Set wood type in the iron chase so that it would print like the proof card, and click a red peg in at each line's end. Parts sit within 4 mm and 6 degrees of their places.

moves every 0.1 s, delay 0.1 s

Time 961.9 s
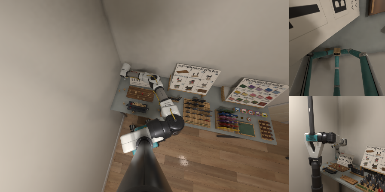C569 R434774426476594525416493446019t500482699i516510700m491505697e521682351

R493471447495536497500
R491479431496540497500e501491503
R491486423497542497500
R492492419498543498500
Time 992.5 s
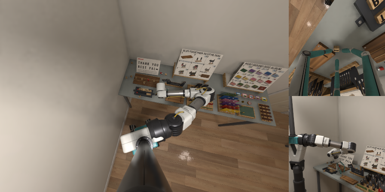C569 R557773364529594517494483598040t500474699i523513699m477514700e616674320

hold
hold
hold
R501505500
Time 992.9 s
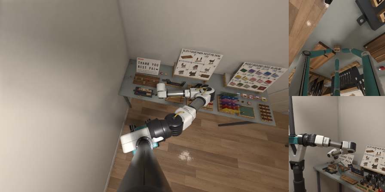C569 R558774364529594518494483598040t500474699i523513699m477514700e616674319

R503511501
R505515502
R505515502t500502500i498498500m502498500
R504512501t500508500i493496500m507495500
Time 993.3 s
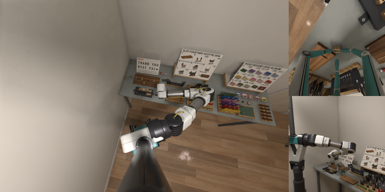C569 R559777364529594518494483598040t500474699i523513699m477514700e616675319

R502508501t500511500i490494500m510494500
R501504500t500503500i496498499m504497499
Rt500504498i493495497m506496497
Rm504498498
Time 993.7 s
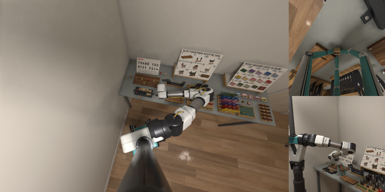C569 R560780365529594518494483598025t500480700i516511700m485508699e616676319

Rt500508498i493494498m506497498
Rt500507499i495493499m504498500
hold
Rt500505499i494491498
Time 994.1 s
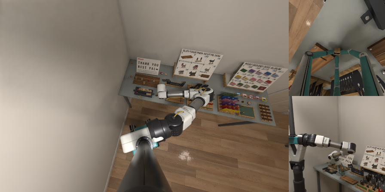C569 R560781365529594518494483598018t500482699i515511699m491505697e616676319

hold
R499492499
R499480498499498500500
R498467498497489501500
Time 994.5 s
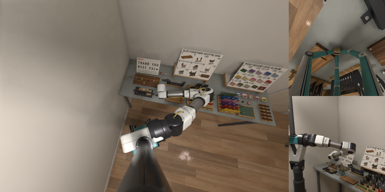C569 R560780365529594518494483598018t500482699i515511700m492505697e616676319

R496458497493476502500
R491457496489464503500i495491498
R485462497488456504500
R476471498488452505500
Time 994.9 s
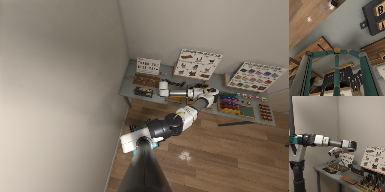C569 R558768365522596517469490594018t500482699i515510700m492505697e619670316

R465479501490450506500
R453486502492449506500e494496510
R442490503494449506500e486501520
R434494503496449506500e481505526
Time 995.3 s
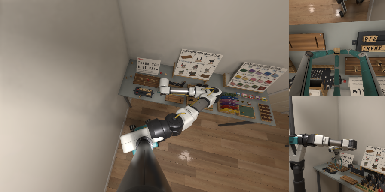C569 R546762365507599515424496565018t500482699i516510700m492505697e620666315

R430497503498449506500e476509529
R430499502500449507500e475509528
R431500502502449508500e475508526
R437502501504449508500
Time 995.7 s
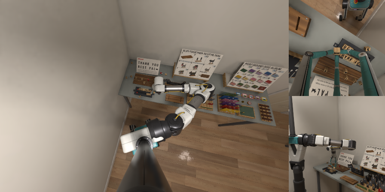C569 R523761366493599512401491513018t500482699i516510700m492505697e613669325

R445504501506450509500
R456510500508450509500
R468516500509452509500
R478522499510457508500
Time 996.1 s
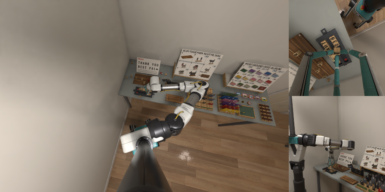C569 R505763366477597509411483458018t500482699i516510700m492505697e606671331

R487526500509465507500
R492524499507476505500
hold
R498507499
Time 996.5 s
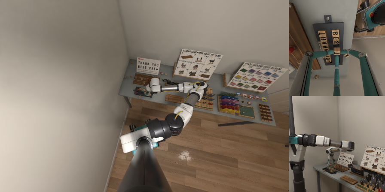C569 R500770366467594507434483427018t500482699i516510700m492505697e605674331

hold
hold
hold
R500503499
R501507499500501500500
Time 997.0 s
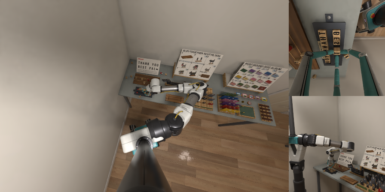C569 R499772366467594507436483425018t500482699i516510700m492505697e605675331

R501509499
R500509499
R500509499
R500509498
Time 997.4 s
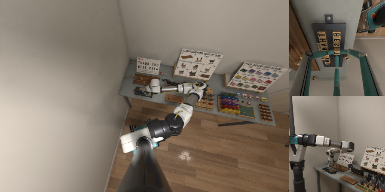C569 R500774367467594508435483426018t500482699i516510700m492505697e605676331

R501508498
R502506498
R503504498
R504502498
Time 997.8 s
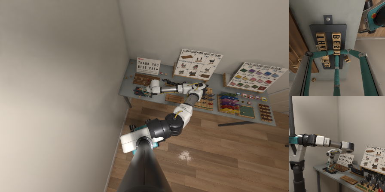C569 R500777366467594507435483426018t500482699i516510700m492505697e605677331

hold
hold
hold
hold
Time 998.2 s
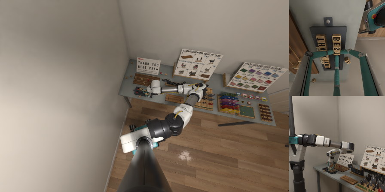C569 R501778366467594508435483426018t500482699i516510700m492505697e605677330

Rt500503500i497496499
R498498499t500501500i500500501
Rt500499500i501500500m499501500e500496501
R498496499t500498500i502501500m498501500
